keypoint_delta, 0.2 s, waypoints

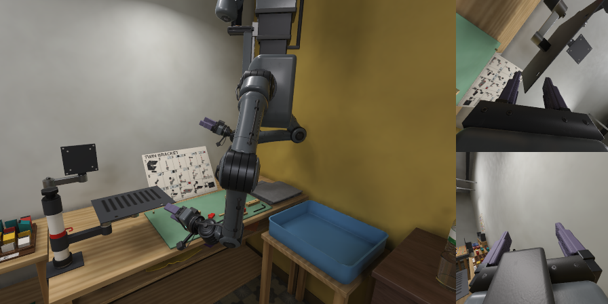R -135 182 1350, -91 -39 11, 14 -6 99, 94. L -212 471 824, -79 -1 62, -31 -87 -40, 48. Base. Camera 1394, 1 26 97, 100 -2 0

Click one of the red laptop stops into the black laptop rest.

R500500500 L524500521486516483496506495 B500500500
